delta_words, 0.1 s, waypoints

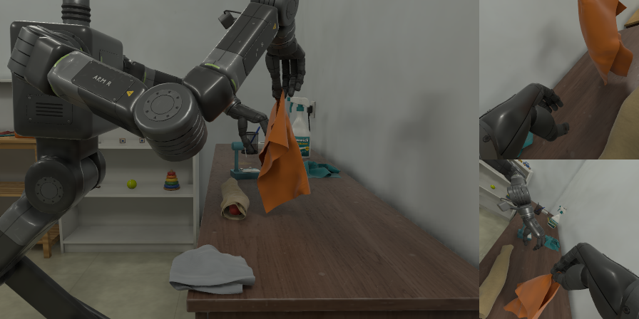R 90 10 897, 7 97 24, 27 -25 93, 0, tips 14 43 124, 24 49 125, 4 49 126, -13 47 121, -28 49 109. L 57 171 1107, 23 97 -9, -91 25 33, 34, tips 15 -22 125, 21 -72 126, 4 -71 126, -13 -72 122, -27 -74 109. Base. Camera 1108, 0 18 98, 100 -1 0

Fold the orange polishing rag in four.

R up 1 near 1 open 1t503520492i496487494m501494497r500500500l500501500 L up 1 near 1 tipright 1 open 1t500500500i500500500m500500500r500500500l500500500 B500500500
